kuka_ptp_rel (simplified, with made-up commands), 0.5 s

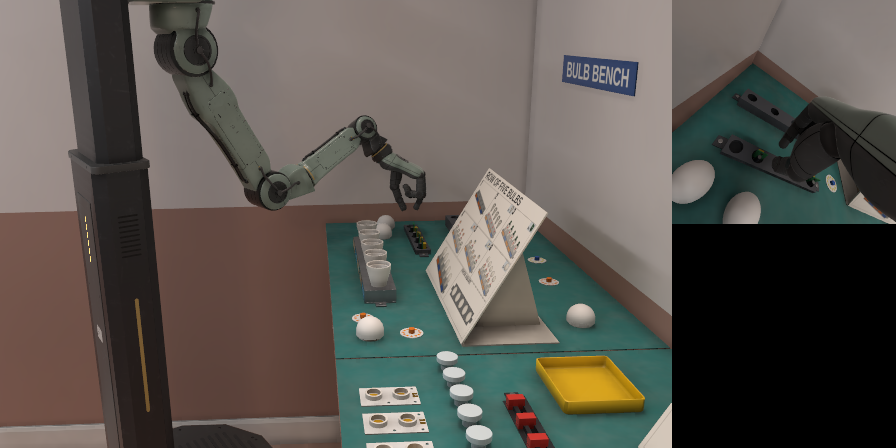R joints -6 24 93 -27 -86 37, 719 -14 100, 5 -5 -100, 80 -60 7, 7, tips 19 37 148, 21 75 150, 8 52 90, -14 49 80. Torso joints 640. Base. Camera -460 -1529 593, 50 82 -28, 85 -53 -2

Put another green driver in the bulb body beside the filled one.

PTP_REL {A1 -0.16, A2 1.69, A3 -5.26, A4 -0.27, A5 3.09, A6 1.76}
GRIP(7.2)
